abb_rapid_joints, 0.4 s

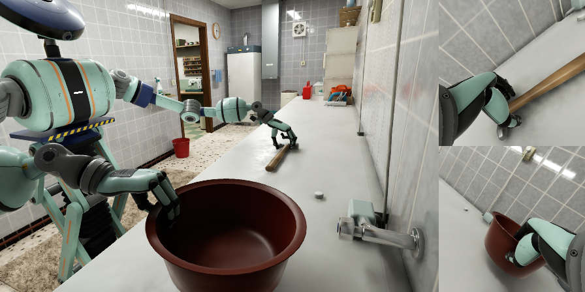R joints 49 58 -52 110 34 -41 39, 639 -265 1041, 46 16 -87, 83 28 49, 0, tips 16 37 123, 20 52 125, 2 49 122, -13 48 121. L joints 47 43 -19 50 59 -52 -21, 696 516 940, 15 1 -99, -99 3 -15, 46, tips 15 -18 124, 24 -78 125, 6 -78 125, -10 -40 66. Torso joints 462. Camera 904 -585 1305, -42 86 -30, 90 42 -5
T_ROB_R: MoveAbsJ [49.0,57.9,-52.0,110.2,33.8,-40.5,39.4], vmax, fine, tool0;
T_ROB_R: g_MoveTo 0.0;
T_ROB_R: Set_thumb [16.1,36.8,122.8];
T_ROB_R: Set_index [20.5,51.7,124.9];
T_ROB_R: Set_middle [2.2,48.6,122.5];
T_ROB_R: Set_ring [-13.0,48.4,121.1];
T_ROB_L: MoveAbsJ [47.0,43.3,-18.9,50.3,58.9,-51.7,-21.2], vmax, fine, tool0;
T_ROB_L: g_MoveTo 45.6;
T_ROB_L: Set_thumb [15.2,-17.7,124.3];
T_ROB_L: Set_index [23.8,-78.2,125.2];
T_ROB_L: Set_middle [6.5,-78.4,125.0];
T_ROB_L: Set_ring [-9.8,-40.2,66.4];
Set_torso [462.2];

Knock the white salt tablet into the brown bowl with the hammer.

T_ROB_R: MoveAbsJ [48.8,57.9,-51.9,110.3,33.3,-40.3,39.6], vmax, fine, tool0;
T_ROB_R: Set_thumb [14.6,74.9,100.8];
T_ROB_R: Set_index [18.7,26.5,110.7];
T_ROB_R: Set_middle [5.5,38.9,116.6];
T_ROB_R: Set_ring [-11.3,40.6,116.8];
T_ROB_L: MoveAbsJ [46.8,42.8,-18.7,49.1,59.2,-50.9,-22.3], vmax, fine, tool0;
T_ROB_L: g_MoveTo 47.6;
T_ROB_L: Set_thumb [15.0,-15.7,124.6];
T_ROB_L: Set_index [23.7,-78.4,125.3];
T_ROB_L: Set_middle [6.5,-78.8,125.3];
T_ROB_L: Set_ring [-9.8,-40.3,65.6];
